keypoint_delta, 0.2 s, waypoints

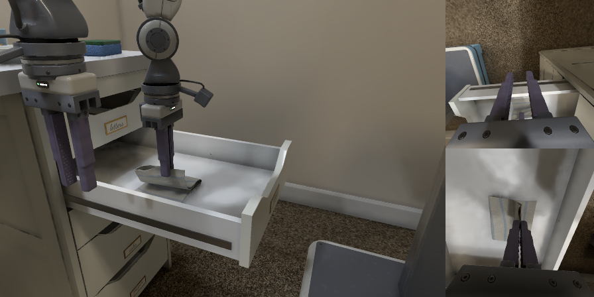R -107 262 514, 0 100 0, -35 0 -94, 3. L -190 187 337, 0 100 0, -93 0 38, 24. Camera 797, 1 39 92, 100 -2 0

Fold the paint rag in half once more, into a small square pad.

R496522491501500503498500494 L500500500
